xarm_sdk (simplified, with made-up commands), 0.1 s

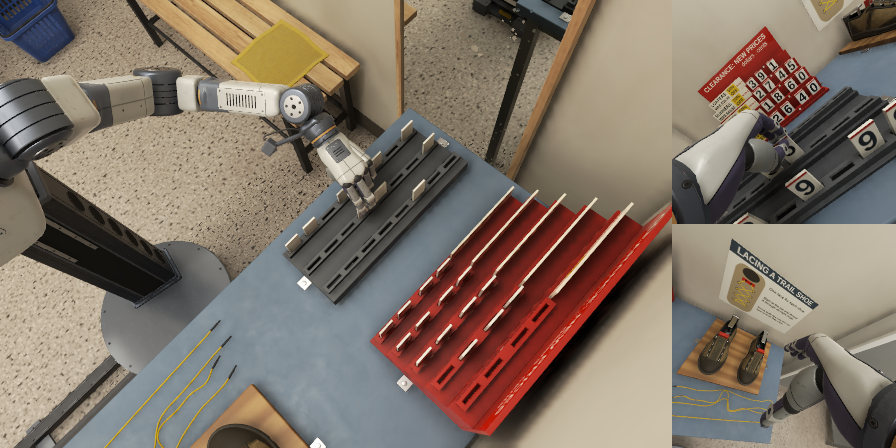R 498 6 506, 0 0 -100, 100 0 0, 96, tips 15 -12 123, 21 106 124, 4 106 125, -13 107 122, -28 104 102. L 327 608 66, 42 2 -91, -91 -4 -42, 0, tips 19 -60 115, 23 -74 128, 3 -68 129, -9 -33 67, -20 -33 62. Base. Camera 713 439 990, -37 10 -92, 55 82 -13
right.set_servo_cartesian([497.8, 6.4, 506.2, -179.9, 0.0, 90.0])
right.set_gripper_position(850)
right.move_thumb(14.9, -12.0, 123.1)
right.move_index(21.1, 105.6, 124.2)
right.move_middle(3.9, 106.3, 125.3)
right.move_ring(-12.6, 106.7, 121.6)
right.move_little(-28.1, 104.4, 102.2)
left.set_servo_cartesian([327.1, 607.8, 66.4, -155.0, 0.2, -87.5])
left.set_gripper_position(0)
left.move_thumb(19.4, -59.6, 114.8)
left.move_index(22.9, -73.6, 128.5)
left.move_middle(3.0, -68.4, 128.8)
left.move_ring(-9.3, -32.6, 66.9)
left.move_little(-19.8, -33.5, 62.4)
base.move(0.0, 0.0, 0.0)

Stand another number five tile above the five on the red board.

right.set_servo_cartesian([497.6, 6.3, 506.3, -179.9, 0.0, 90.0])
left.set_servo_cartesian([336.7, 605.6, 89.5, -155.0, 0.2, -87.6])
left.set_gripper_position(3)
left.move_thumb(19.4, -64.0, 112.2)
left.move_index(22.7, -70.4, 128.3)
left.move_middle(3.2, -66.2, 128.0)
left.move_ring(-9.6, -32.6, 67.1)
left.move_little(-18.5, -34.1, 62.7)
base.move(0.0, -0.1, 0.0)
